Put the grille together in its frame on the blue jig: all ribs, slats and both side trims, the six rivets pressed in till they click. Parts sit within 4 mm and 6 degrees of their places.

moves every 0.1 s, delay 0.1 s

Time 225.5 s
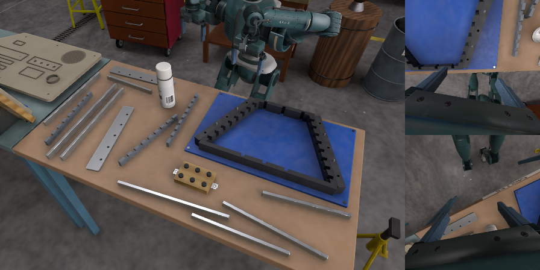C549 R490682566500600501578501437110e446638626 L545675490500600500422500562110e618633502

hold
R500497500 L500497500
R500491500e500491500 L500491500e500491500
R500483500e500482500 L500483500e500482500
R500477500e500478500 L500477500e500478500
R500475500e501478500 L500476500e499478500
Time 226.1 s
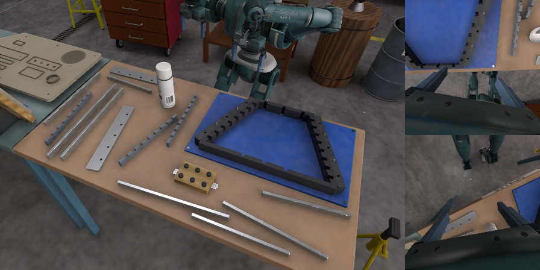C549 R490675566500600501578501437110e447632626 L545668490500600500422500562110e618626502

R500477500e501479500 L500477500e500479500
R500480500e500480500 L500479500e500480500
R500483500e499481500 L500483500e501481500
R500489500e499485500 L500490500e501485499
hold
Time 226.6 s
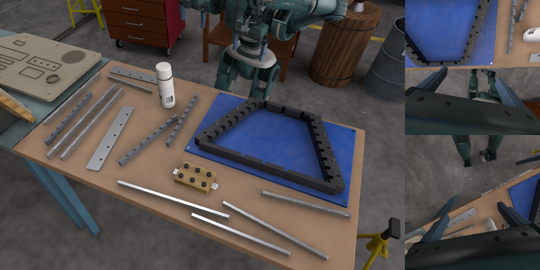C549 R490664566500600501578501437110e447621626 L545657490500600500422500562110e618616502

hold
hold
hold
hold
R493500507 L492506499500499501460
R484500514 L482515497499497502460
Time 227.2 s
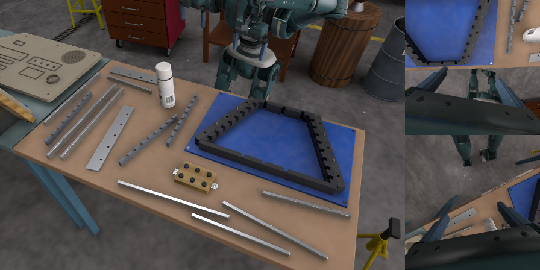C549 R490664566500600501578501437110e446621627 L544658490500600500422500562110e617616502

R474501522 L471524495498496502460
R468501527 L464529494498495503460
R466500529e493517539 L461533493498494504460e471505494
R467500527e496516537 L460535493498494504460e469506495
R474500522e498514528 L460535493498494505460e467508495
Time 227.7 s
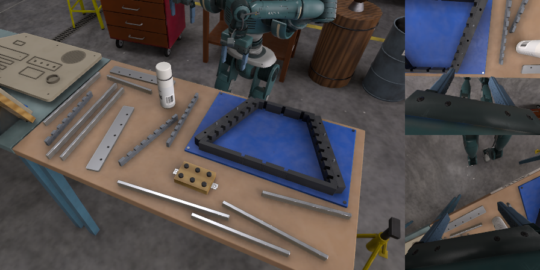C549 R474665579500600500578500437110e442630646 L527673487495600497416497555069e602619498

R482500516e499510519 L459535493498494505463
R491500508 L459535492498493504500
L459535492498493504500
L459535492497494505500
L459535492497494505500
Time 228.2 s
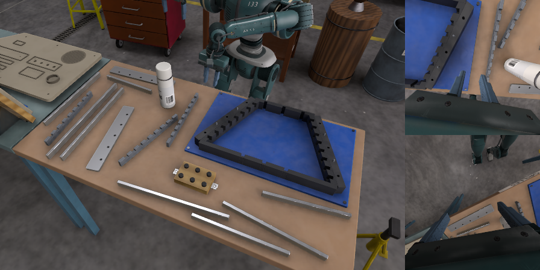C549 R467665585500600501578500437110e441633651 L504693483488599492411493544027e582626497

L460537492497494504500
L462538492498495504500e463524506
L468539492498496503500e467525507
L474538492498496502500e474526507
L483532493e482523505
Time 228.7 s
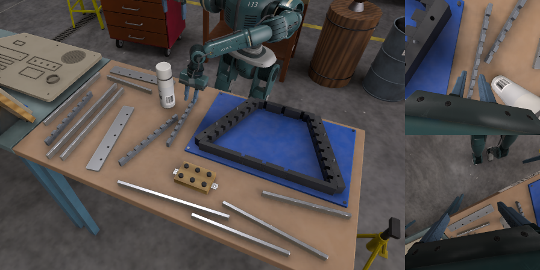C549 R467665585500600501578501437110e441633651 L485714479484598487407489536027e563641500

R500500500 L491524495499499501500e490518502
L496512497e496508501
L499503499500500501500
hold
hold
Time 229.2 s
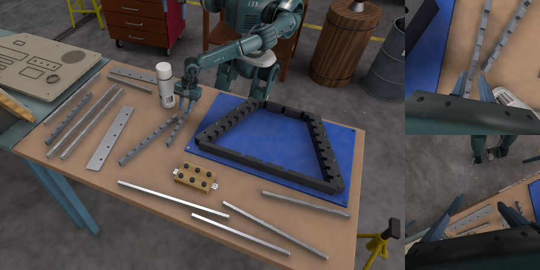C549 R467665585500600501578501437110e441633651 L481723477482597486407488535027e561645500

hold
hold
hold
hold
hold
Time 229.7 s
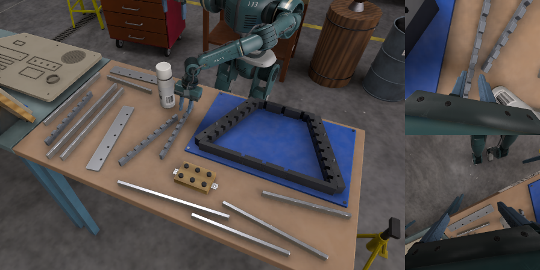C549 R467665585500600501578501437110e441633651 L481722477482597486407488535027e561645500

L498500494
L496499487
L494499482
L494499479
L494499482
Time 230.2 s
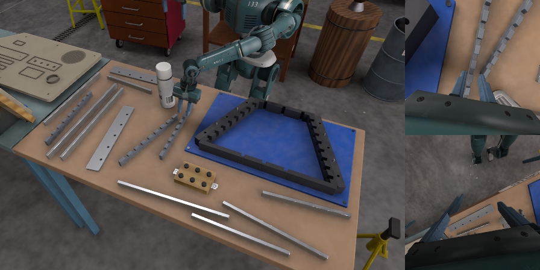C549 R467665585500600501578501437110e441633651 L479722471482597486407488535027e557650502

L496500486
L498500492
hold
hold
hold
hold
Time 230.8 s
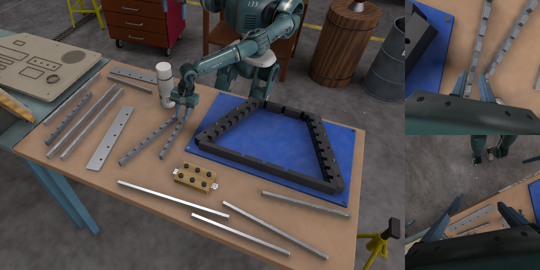C549 R467665585500600501578501437110e441633651 L478722466482597486407488535027e555653503

L498500498496500499500
L497501496492500499500
L496503496489500498500
L495506493487500498500
L494513491488500498500
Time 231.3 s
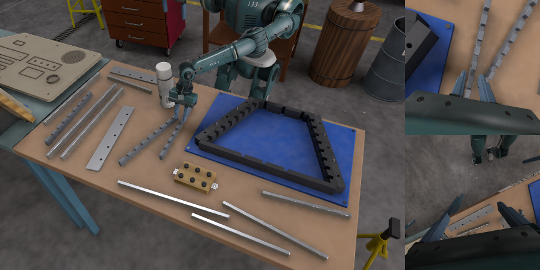C549 R467665585500600501578501437110e441633651 L476723464485594471407496536027e552652505

L494521490492499499500e488521508
Re500501499 L495523490496499500500e491528507
L497520491499500500500
L499511495
L499504499
